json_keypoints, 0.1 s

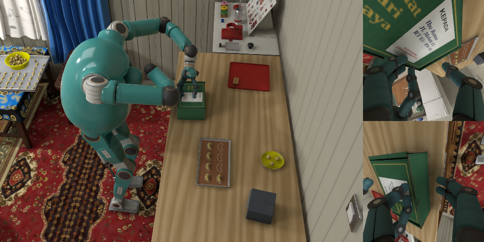R 346 50 85, 47 2 -88, -88 1 -47, 55, tips 0 -39 146, 12 33 147, -12 34 147. L 424 67 116, -4 -61 -79, 79 -50 35, 73, tips 0 47 146, 12 -40 146, -12 -45 147. Base. Camera 506 -1560 1573, -5 70 -71, 100 7 0
{"right": {"points": [289.7, 47.7, 191.0, 379.3, 49.3, 102.8, 313.0, 49.9, 67.5], "thumb": [0.0, -38.6, 145.6], "index": [11.5, 33.5, 146.9], "middle": [-11.5, 33.8, 147.0]}, "left": {"points": [428.6, 139.9, 210.8, 460.8, 43.7, 131.8, 387.2, 90.2, 99.6], "thumb": [0.0, 47.3, 146.0], "index": [11.5, -39.7, 146.2], "middle": [-11.5, -45.5, 146.9]}, "base": [0.0, 0.0, 0.000]}

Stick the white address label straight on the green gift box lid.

{"right": {"points": [289.4, 47.6, 192.0, 381.7, 49.2, 105.2, 309.7, 49.8, 67.0], "thumb": [0.0, -40.8, 145.6], "index": [11.5, 38.4, 146.8], "middle": [-11.5, 38.4, 146.8]}, "left": {"points": [427.4, 141.0, 210.0, 465.0, 41.4, 133.0, 380.2, 95.2, 96.3], "thumb": [0.0, 49.6, 145.8], "index": [11.5, -61.7, 145.2], "middle": [-11.5, -47.9, 146.7]}}
